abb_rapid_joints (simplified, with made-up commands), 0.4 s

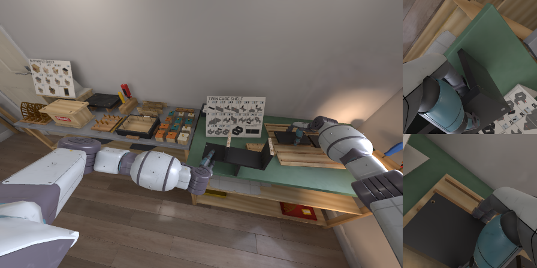R joints 65 37 -47 39 67 -44 -16, 899 -516 55, 1 -1 -100, 99 10 0, 104, tips 21 -2 154, 29 122 155, 5 122 154. L joints 67 40 -102 121 -6 -69 -89, 597 33 120, 97 -26 0, 0 0 100, 10, tips 20 -36 155, 29 -66 153, 6 -67 154. Torso joints 551. Base. Camera 132 14 754, 70 12 -71, 17 -99 0
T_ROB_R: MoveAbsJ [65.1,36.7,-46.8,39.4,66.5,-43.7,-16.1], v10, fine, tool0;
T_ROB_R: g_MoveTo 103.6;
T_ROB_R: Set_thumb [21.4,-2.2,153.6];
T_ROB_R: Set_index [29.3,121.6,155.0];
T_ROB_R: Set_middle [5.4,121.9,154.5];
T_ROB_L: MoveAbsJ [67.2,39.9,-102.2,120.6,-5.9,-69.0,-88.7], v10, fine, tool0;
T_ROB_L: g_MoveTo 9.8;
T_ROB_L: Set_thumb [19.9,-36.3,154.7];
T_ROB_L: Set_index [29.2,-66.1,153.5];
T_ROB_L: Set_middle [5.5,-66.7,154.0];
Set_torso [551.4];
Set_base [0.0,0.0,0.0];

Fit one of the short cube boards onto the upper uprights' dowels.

T_ROB_R: MoveAbsJ [63.8,43.0,-47.3,56.1,60.6,-50.0,-2.1], v200, fine, tool0;
T_ROB_R: g_MoveTo 89.1;
T_ROB_R: Set_thumb [23.2,43.4,151.4];
T_ROB_R: Set_index [28.7,93.1,157.1];
T_ROB_R: Set_middle [5.6,105.1,154.6];
T_ROB_L: MoveAbsJ [67.2,39.9,-102.3,120.5,-5.8,-69.0,-88.7], v10, fine, tool0;
T_ROB_L: g_MoveTo 0.0;
T_ROB_L: Set_thumb [20.4,-56.5,149.4];
T_ROB_L: Set_index [29.0,-56.4,149.6];
T_ROB_L: Set_middle [6.6,-62.7,152.1];
Set_base [-0.1,0.1,0.0];
